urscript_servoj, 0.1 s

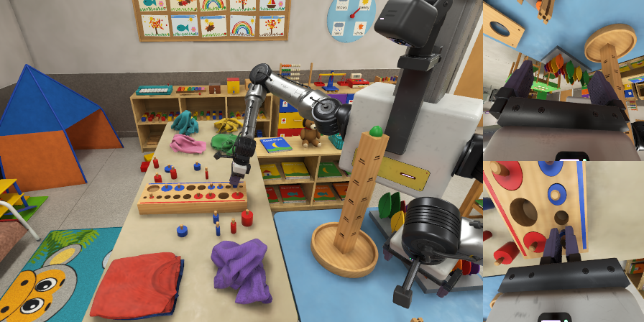R joints 53 110 -98 133 45 -48 89, 218 -531 89, 20 -20 -96, -70 -71 0, 11. L joints 92 41 -87 117 116 -102 -111, 381 162 287, -40 7 -91, -18 -98 0, 94. Torso joints 296. Base. Camera 885 141 754, -63 -59 -51, -69 73 0
servoj([0.9203, 1.9191, -1.7091, 2.3216, 0.7940, -0.8459, 1.5533]) # right
rq_move(226) # right
servoj([1.6063, 0.7203, -1.5209, 2.0469, 2.0165, -1.7820, -1.9390]) # left
rq_move(0) # left
set_torso([0.296])
set_base([0.000, 0.000, 0.0000])

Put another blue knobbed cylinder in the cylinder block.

servoj([0.9172, 1.9007, -1.7287, 2.3078, 0.7666, -0.8355, 1.5751]) # right
rq_move(255) # right
set_base([0.000, 0.000, -0.0002])
